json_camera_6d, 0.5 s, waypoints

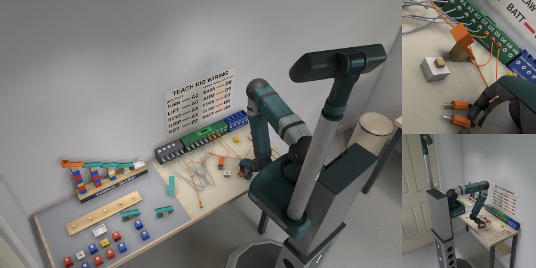R 226 211 1830, -2 70 72, -40 -66 63, 8, tips 18 30 107, 18 64 107, 7 44 72. Base. Camera 1449, 1 -70 -71
{"arm": {"position": [0.226, 0.211, 1.830], "rotation": [-0.914, 0.279, -0.294, -0.405, -0.662, 0.631], "gripper": 0.008, "thumb": [0.018, 0.030, 0.107], "index": [0.018, 0.064, 0.107], "middle": [0.007, 0.044, 0.072]}, "base": [0.000, 0.000, 0.000]}

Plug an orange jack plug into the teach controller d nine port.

{"arm": {"position": [0.227, 0.211, 1.831], "rotation": [-0.914, 0.279, -0.294, -0.405, -0.661, 0.631], "gripper": 0.008, "thumb": [0.018, 0.030, 0.106], "index": [0.018, 0.064, 0.107], "middle": [0.007, 0.044, 0.074]}, "base": [0.000, 0.000, 0.000]}
